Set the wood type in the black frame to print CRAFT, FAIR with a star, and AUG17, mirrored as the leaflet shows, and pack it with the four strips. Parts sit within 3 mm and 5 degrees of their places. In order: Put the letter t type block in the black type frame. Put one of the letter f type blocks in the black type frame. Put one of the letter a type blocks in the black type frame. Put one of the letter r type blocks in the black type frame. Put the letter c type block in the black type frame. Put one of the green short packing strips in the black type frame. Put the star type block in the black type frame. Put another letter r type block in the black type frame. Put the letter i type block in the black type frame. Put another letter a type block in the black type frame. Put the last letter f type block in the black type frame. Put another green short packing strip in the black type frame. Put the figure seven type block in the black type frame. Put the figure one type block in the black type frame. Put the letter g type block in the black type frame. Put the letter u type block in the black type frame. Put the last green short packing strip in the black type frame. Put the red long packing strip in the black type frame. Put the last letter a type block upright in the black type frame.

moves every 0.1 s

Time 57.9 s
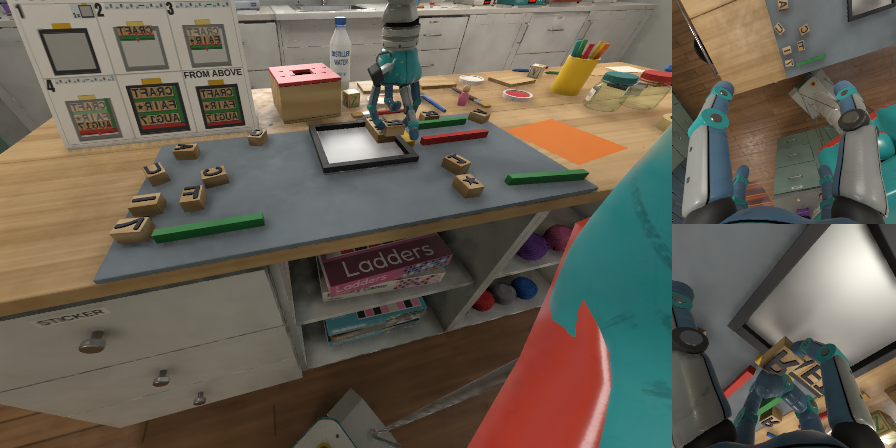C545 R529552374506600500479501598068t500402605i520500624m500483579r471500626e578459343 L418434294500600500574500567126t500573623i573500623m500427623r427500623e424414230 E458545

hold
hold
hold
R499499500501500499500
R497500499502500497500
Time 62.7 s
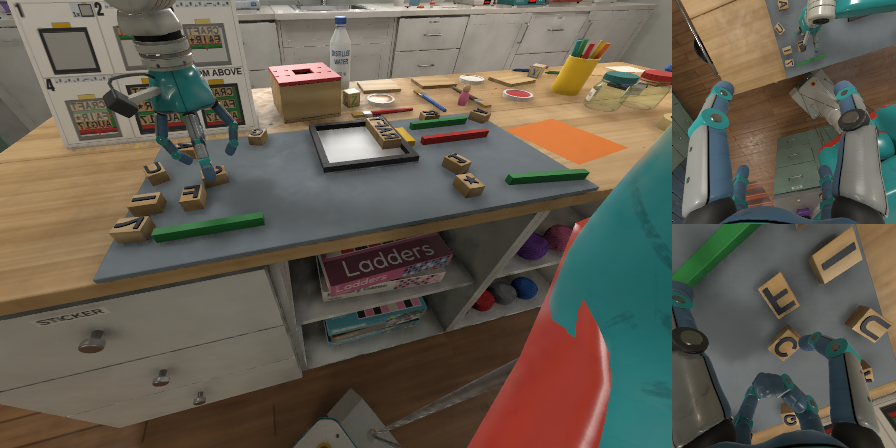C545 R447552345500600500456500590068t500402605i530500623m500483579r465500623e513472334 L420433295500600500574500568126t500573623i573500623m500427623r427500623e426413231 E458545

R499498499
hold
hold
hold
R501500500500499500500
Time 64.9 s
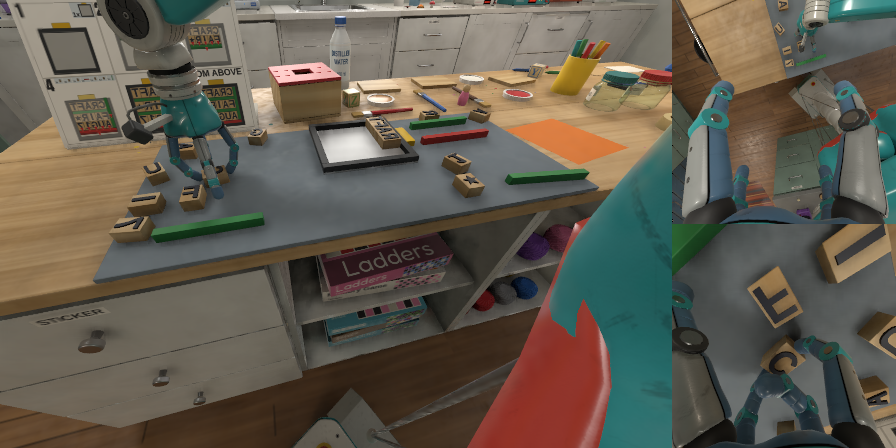C545 R447560345500600500455500589068t500402605i525500625m500483579r475500625e512478332 L420433295500600500574500568126t500573623i573500623m500427623r427500623e426413231 E458545

Ri486500496
Ri482500493
Ri481500492
Ri481500492
hold
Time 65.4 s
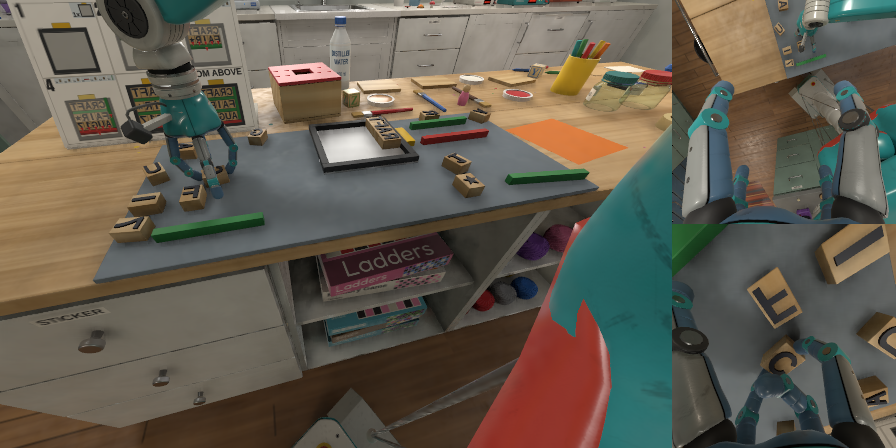C545 R446560345500600500455500589068t500402605i523500625m500483579r474500626e512478332 L420433295500600500574500568126t500573623i573500623m500427623r427500623e426413231 E458545

hold
R501494500
R501488500
R501480500
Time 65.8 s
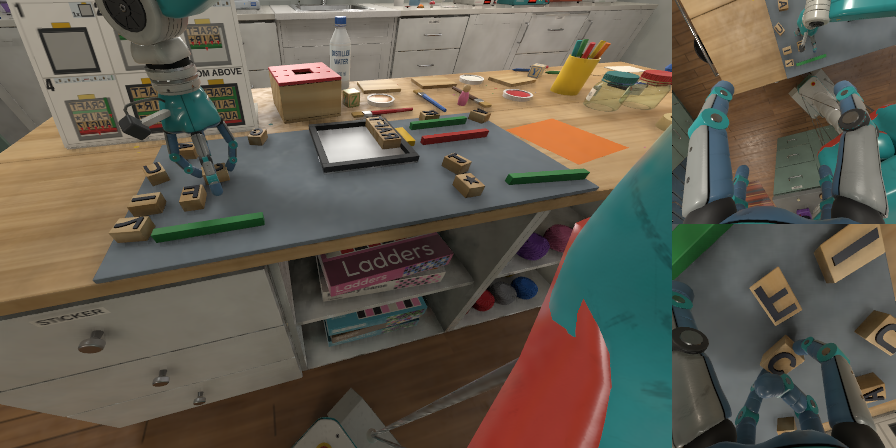C545 R447558345500600500455500589068t500402605i522500624m500483579r473500626e512477332 L420433295500600500574500568126t500573623i573500623m500427623r427500623e426413231 E458545

R503475500
R512481502500501500500
R524491506500502500500e521487515
R539496511500503500500e533485520
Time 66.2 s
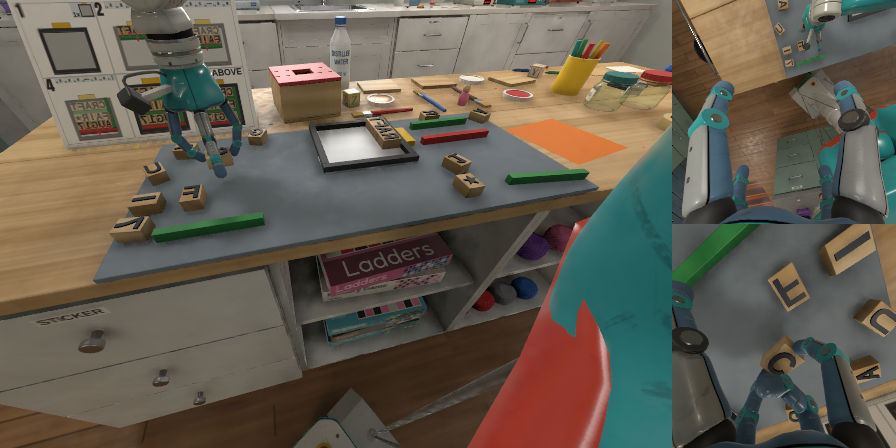C545 R452551347500600501456500590068t500402605i522500624m500483579r473500626e518470337 L420433295500600500574500568126t500573623i573500623m500427623r427500623e426413231 E458545

R552498515500504499500
R559499516500505499500
R560499516500505499500
R559498516500505499500
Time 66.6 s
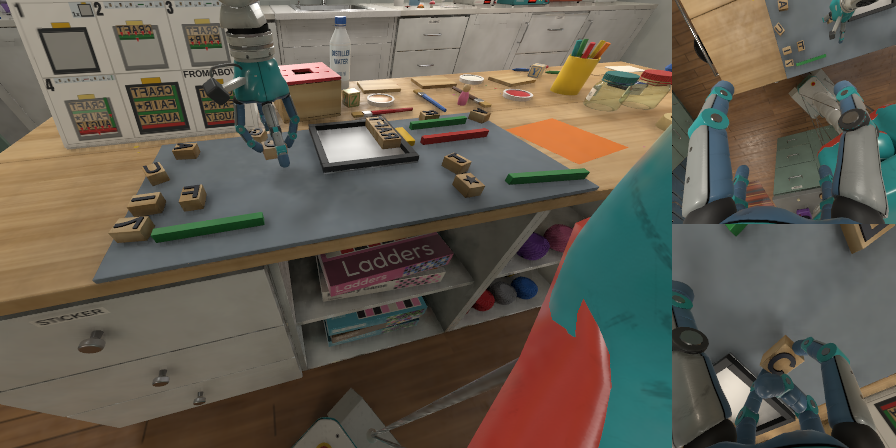C545 R476551354501600501462500593068t500402605i522500624m500483579r473500626e540464346 L420433295500600500574500568126t500573623i573500623m500427623r427500623e426413231 E458545

R559498516500505498500
R560499516500505498500
R559499516500504499500
R559499516500504499500e544489497
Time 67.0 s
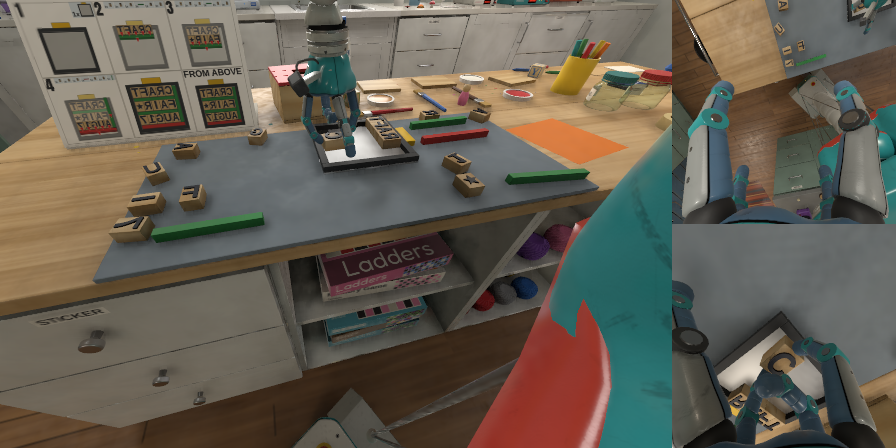C545 R503551361503600501469500595068t500402605i522500624m500483579r473500627e562460348 L420433295500600500574500568126t500573623i573500623m500427623r427500623e426413231 E458545

R559499516500505499500
R554498515500505499500
R548499513500504499500
R533499509500503499500
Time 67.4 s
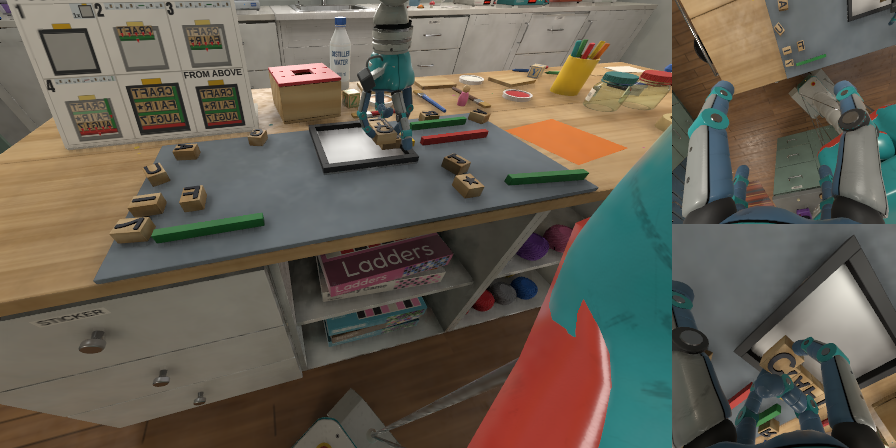C545 R526552366504600501476500597068t500402605i522500624m500483579r473500627e578457343 L418434294500600500574500567126t500573623i573500623m500427623r427500623e424414230 E458545

R518499505
hold
R502499500
hold
hold
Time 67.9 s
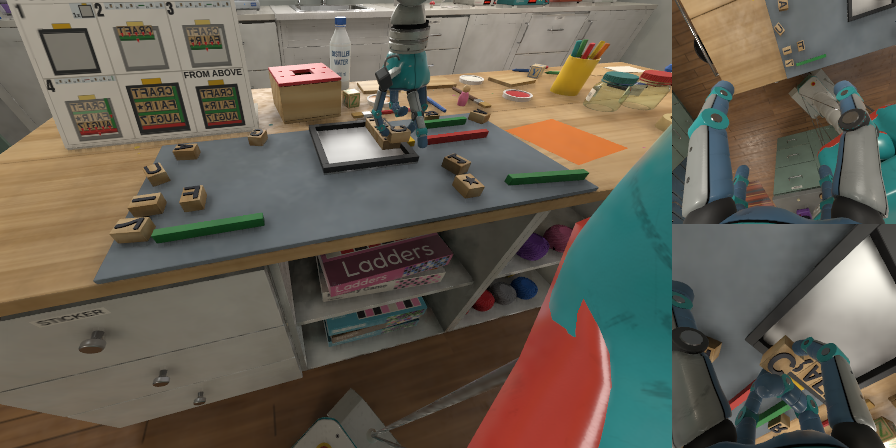C545 R531552367505600501478501597068t500402605i522500624m500483579r473500627e581457342 L418434294500600500574500567126t500573623i573500623m500427623r427500623e424414230 E458545

hold
R499499499501500498500
R498500500501501496500
R499503500500501497500
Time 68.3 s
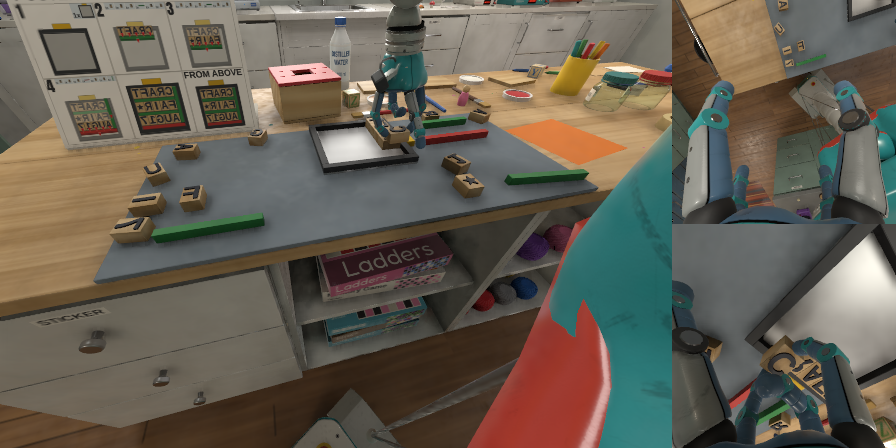C545 R530553367509600501479501598068t500402605i522500624m500483579r473500627e580457342 L418434294500600500574500567126t500573623i573500623m500427623r427500623e424414230 E458545

R500507499500500498500
R501511499500500499500
R501512500
R501510500
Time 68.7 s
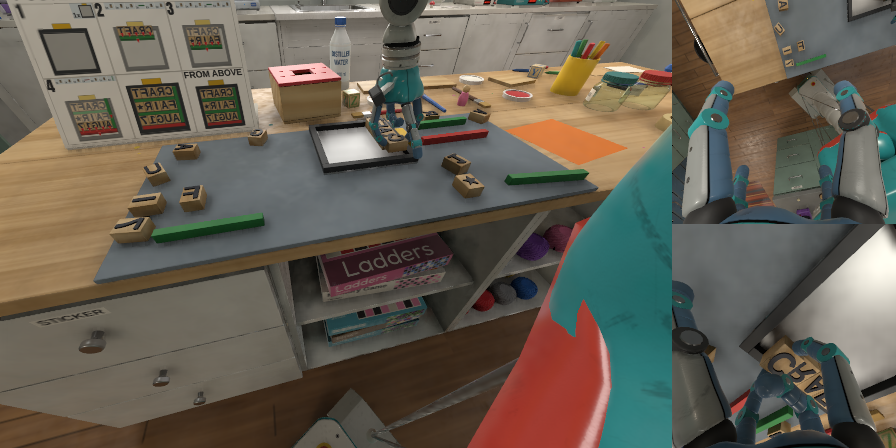C545 R530558367510600501479501598068t500402605i522500624m500483579r473500627e577460343 L418434294500600500574500567126t500573623i573500623m500427623r427500623e424414230 E458545

R502507500
R501503500
R501500501
R501499502
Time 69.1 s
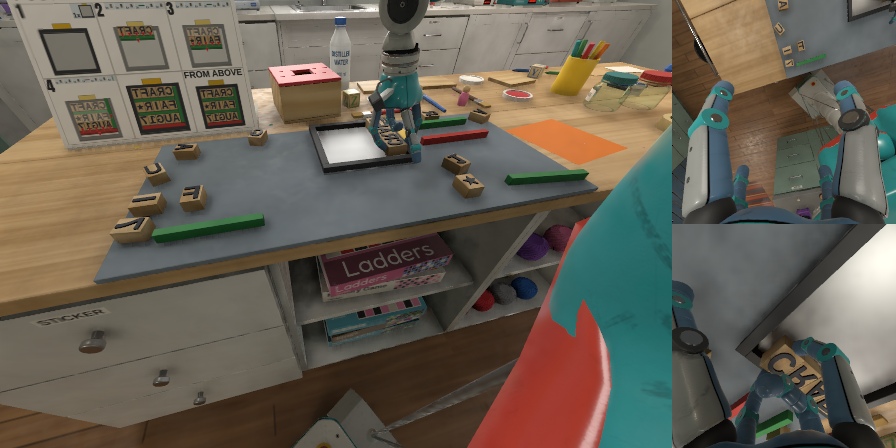C545 R530559368510600501479501598068t500402605i522500624m500483579r473500627e577461344 L418434294500600500574500567126t500573623i573500623m500427623r427500623e424414230 E458545

R501499502
hold
hold
Ri511500500r494500500
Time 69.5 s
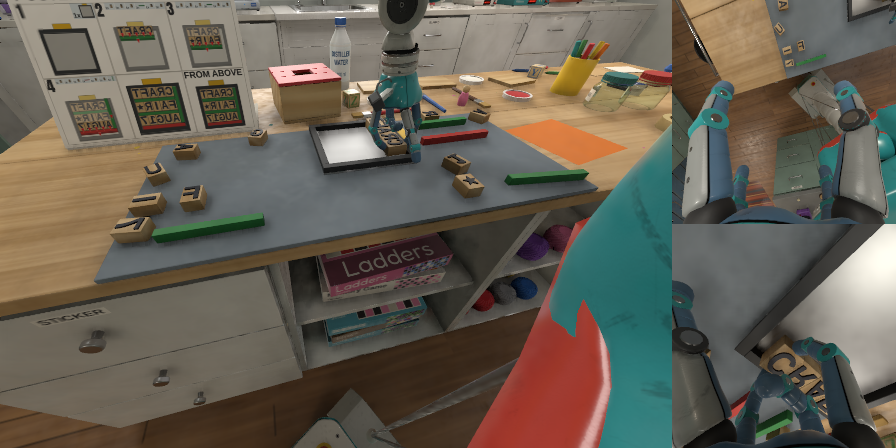C545 R530560368510600501479501598068t500402605i522500624m500483579r473500627e577462344 L418434294500600500574500567126t500573623i573500623m500427623r427500623e424414230 E458545

Rr491500500
Ri511500499r488500500
Rr494500499
Ri501500500r500500498
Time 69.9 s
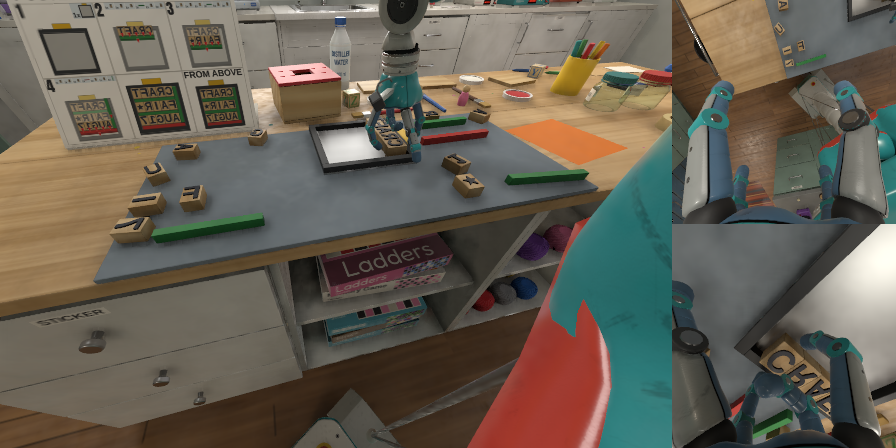C545 R531560368510600501479501598068t500402605i533500623m500483579r464500626e577462344 L418434294500600500574500567126t500573623i573500623m500427623r427500623e424414230 E458545

Ri498500500r503500498
Rr503500498
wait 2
R500494499
R501489499500501500500
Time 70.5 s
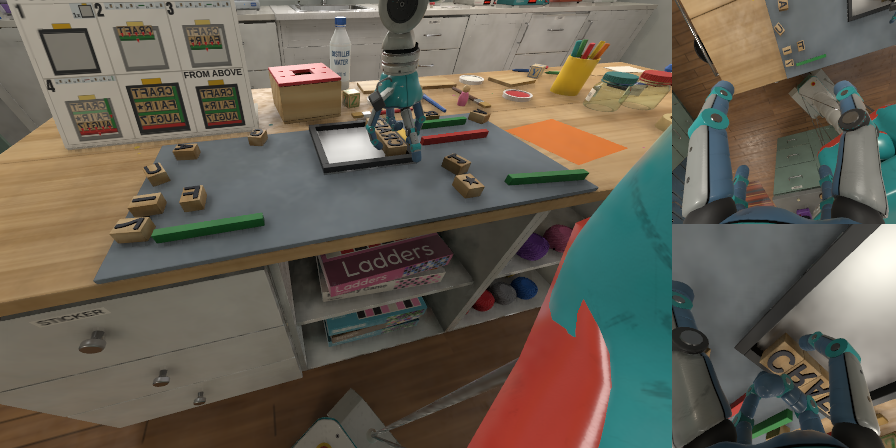C545 R530559368510600501479501598068t500402605i530500624m500483579r467500624e577461344 L418434294500600500574500567126t500573623i573500623m500427623r427500623e424414230 E458545

R507485497500505500500
R517484494500511501500
R532489490500523502500
R546495485500533502500
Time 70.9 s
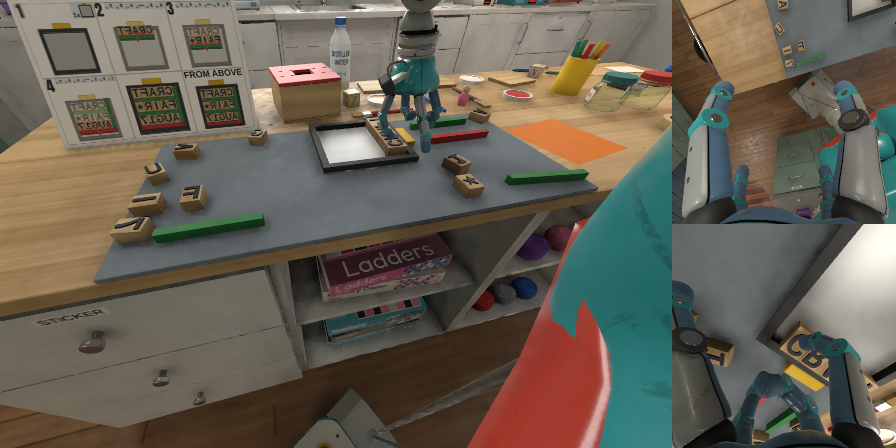C545 R538553366508600499498501600068t500402605i530500624m500483579r467500624e586457340 L418434294500600500574500567126t500573623i573500623m500427623r427500623e424414230 E458545

R555498481500538502500
R557499480501541502500
R558499480501542502500
R558499480501542502500
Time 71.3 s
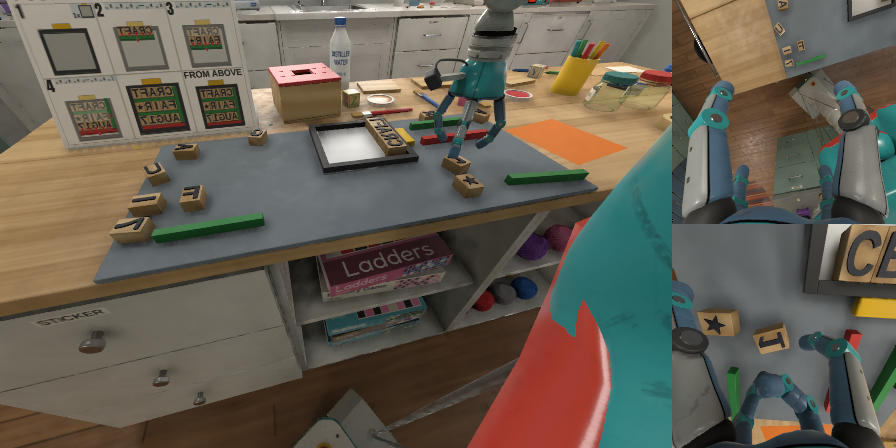C545 R563553357504600497556501583068t500402605i530500624m500483579r467500624e604451328 L418434294500600500574500567126t500573623i573500623m500427623r427500623e424414230 E458545

R558499480502542501500
R557499480502541501500
R552499482502538501500
R547500484502534500500e517490473
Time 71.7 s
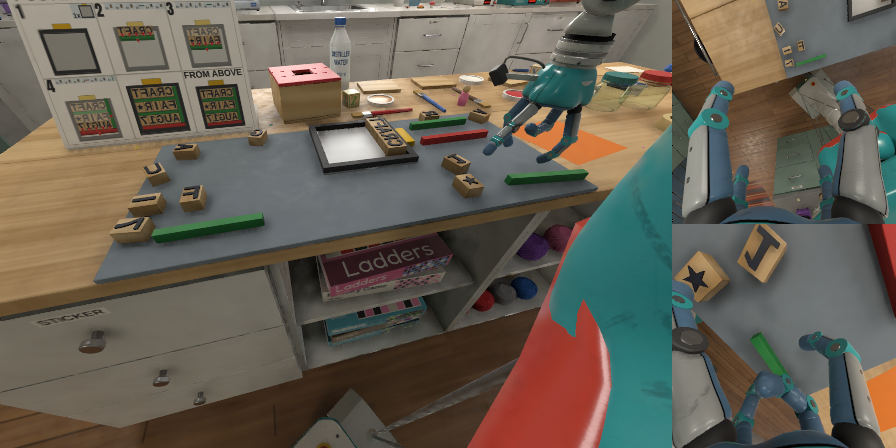C545 R587553348500600499594500534068t500402605i530500624m500483579r467500624e616444314 L418434294500600500574500567126t500573623i573500623m500427623r427500623e424414230 E458545

R532500489501523500500
R516500494500512500500
R507500497
R502499499500501500500
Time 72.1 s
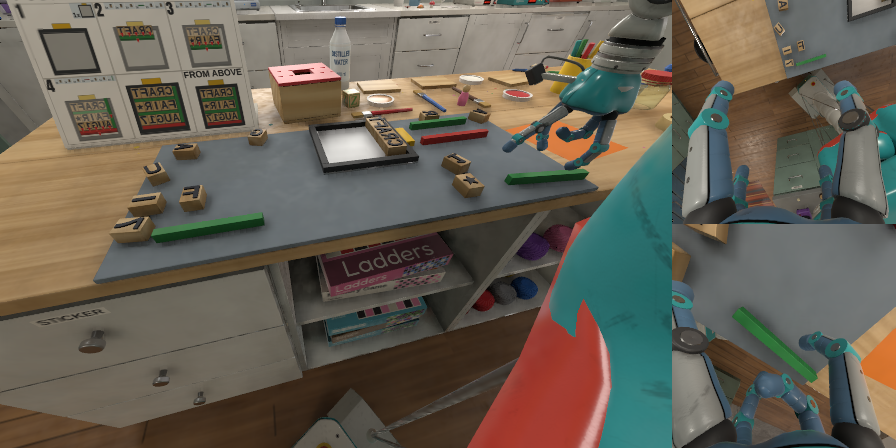C545 R596554345500600500599500511068t500402605i530500624m500483579r467500624e619442309 L418434294500600500574500567126t500573623i573500623m500427623r427500623e424414230 E458545

hold
hold
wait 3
R500499500
hold
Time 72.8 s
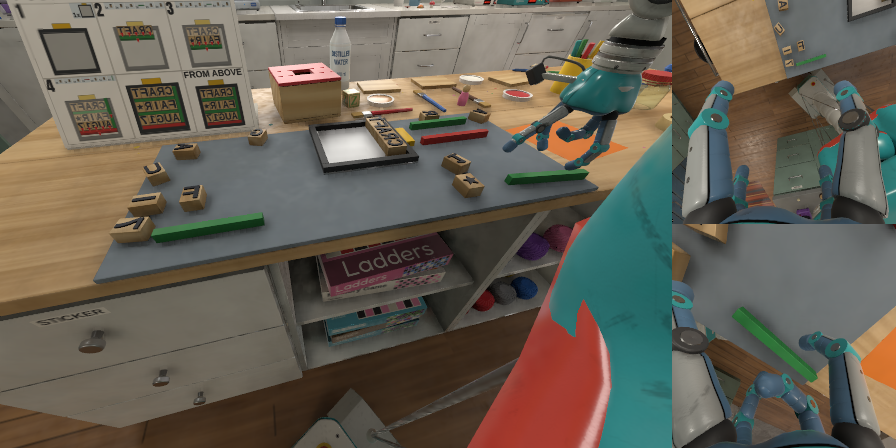C545 R596554345500600500599500511068t500402605i530500624m500483579r467500624e619442309 L418434294500600500574500567126t500573623i573500623m500427623r427500623e424414230 E458545

R499499500
hold
R500499500
hold
R501499499
R501500498
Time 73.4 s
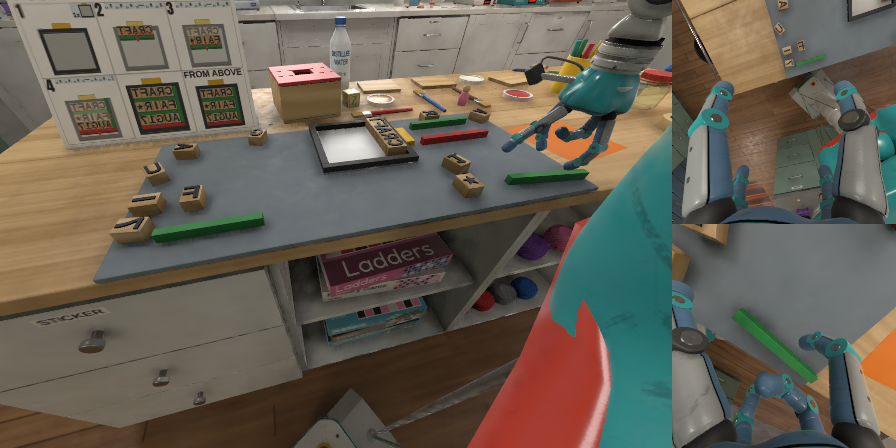C545 R596554345500600500599500511068t500402605i530500624m500483579r467500624e619442309 L418434294500600500574500567126t500573623i573500623m500427623r427500623e424414230 E458545

R502503496
R502508495
R502513496
R502515498
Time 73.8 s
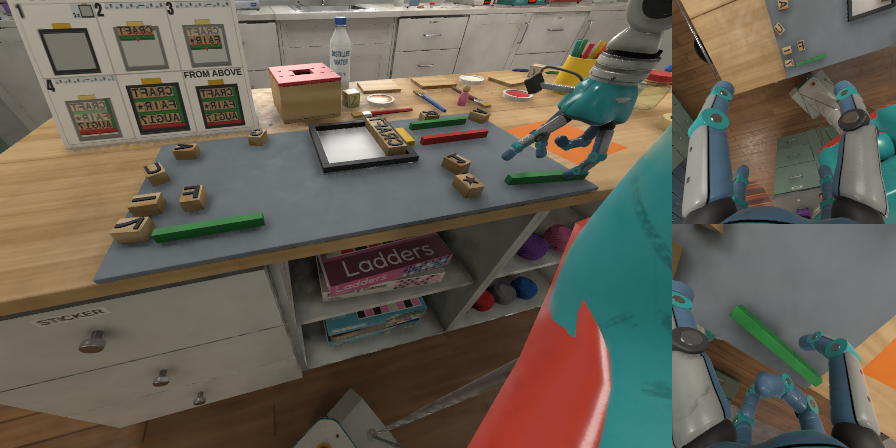C545 R597558344500600500599500511068t500402605i530500624m500483579r467500624e618443311 L418434294500600500574500567126t500573623i573500623m500427623r427500623e424414230 E458545

R501514499
R500509499
R500504499
hold
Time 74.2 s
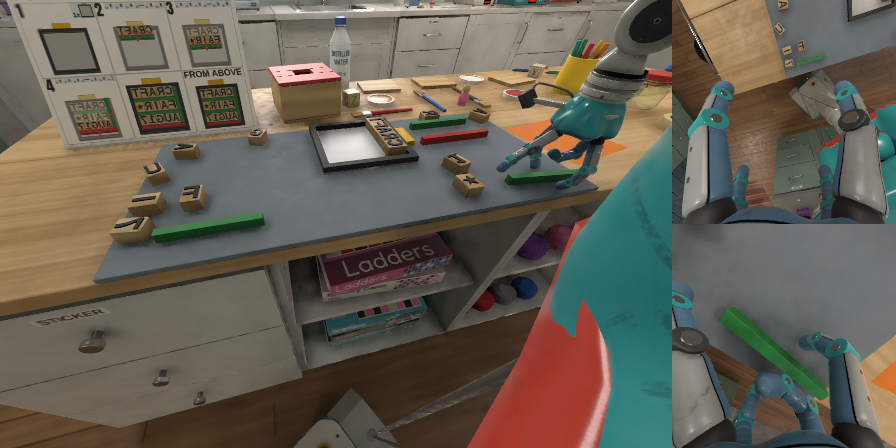C545 R597562343500600500599500511068t500402605i530500624m500483579r467500624e616445315 L418434294500600500574500567126t500573623i573500623m500427623r427500623e424414230 E458545

hold
hold
Ri491500502r510500502
Rr509500502
Ri491500502r509500502
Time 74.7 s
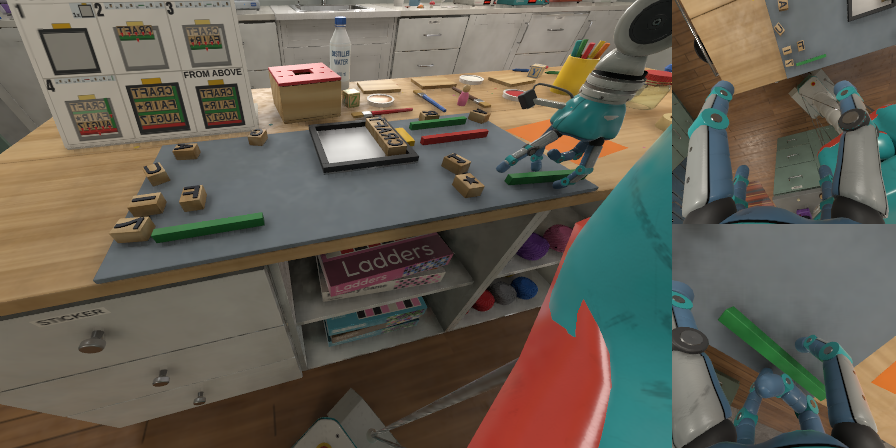C545 R597562343500600500599500511068t500402605i524500626m500483579r474500626e616445315 L418434294500600500574500567126t500573623i573500623m500427623r427500623e424414230 E458545

Ri489500500r512500499
Ri488500498r513500498
Ri486500497r513500497
Ri488500497
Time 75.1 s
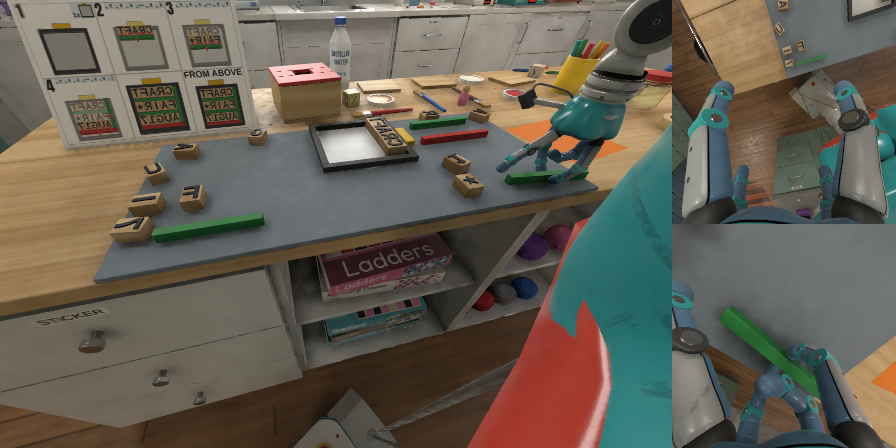C545 R597562343500600500599500511068t500402605i512500624m500483579r487500624e616445315 L418434294500600500574500567126t500573623i573500623m500427623r427500623e424414230 E458545

hold
Ri489500495r506500498
Ri489500495r509500497
Rr513500495
